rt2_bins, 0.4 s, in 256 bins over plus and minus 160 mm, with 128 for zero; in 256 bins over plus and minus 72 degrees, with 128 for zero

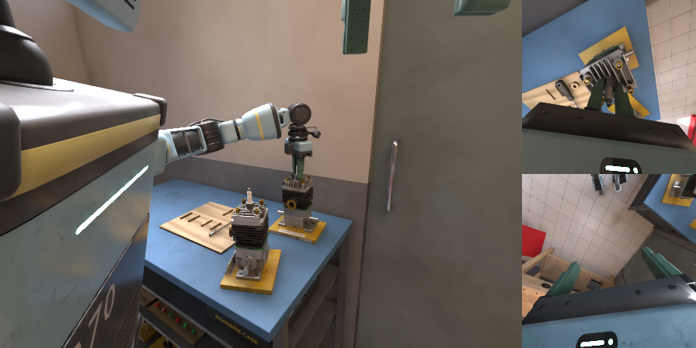R 358 -74 533, 0 0 -100, 0 100 0, 110. L 474 576 218, 0 1 -100, 21 -98 -1, 20. Base. Camera 236 -255 489, 12 95 -30, 99 -14 -4

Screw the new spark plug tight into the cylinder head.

0 128 128 128 128 128 128 0 128 129 128 128 127 128 174 128 128 128
